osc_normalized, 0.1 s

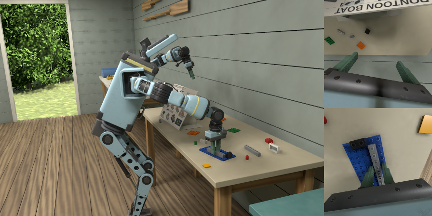R 483 -525 24, 1 1 -100, -86 -51 -1, 24. L 475 292 326, 31 0 -95, 0 100 0, 110. Base. Camera 169 -1945 615, 2 97 -23, 100 -3 -4

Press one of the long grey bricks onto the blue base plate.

[0.000, 0.000, 0.000, 0.000, 0.000, 0.000, 0.56, 0.000, 0.000, 0.000, 0.000, 0.000, 0.000, -1.00, 0.000, 0.000, 0.000]
